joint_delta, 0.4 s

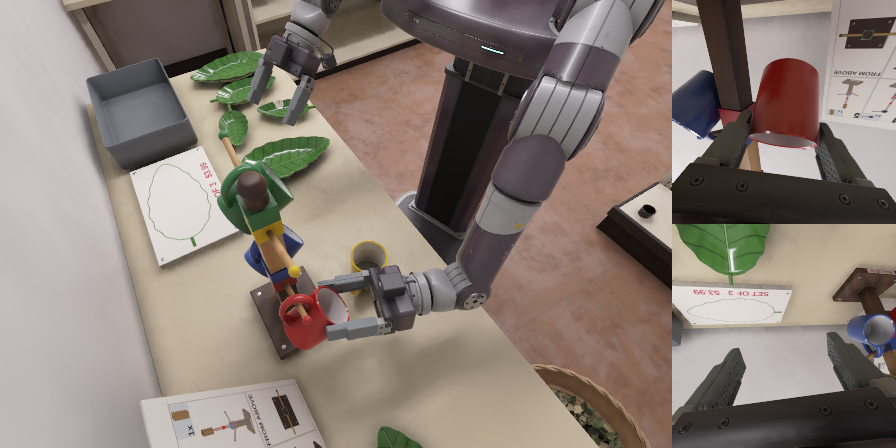R joints 7 -10 80 96 -9 -31 3, 451 -218 231, 71 -1 -70, 1 100 0, 94. L joints 10 91 17 49 -49 -77 6, 668 123 154, 78 -62 4, 60 77 20, 71. Torso joints 861. Base. Camera 813 278 694, -41 -39 -82, -65 76 -2

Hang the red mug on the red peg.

R500500500499500500500500 L500502499498500500499523 B500500500
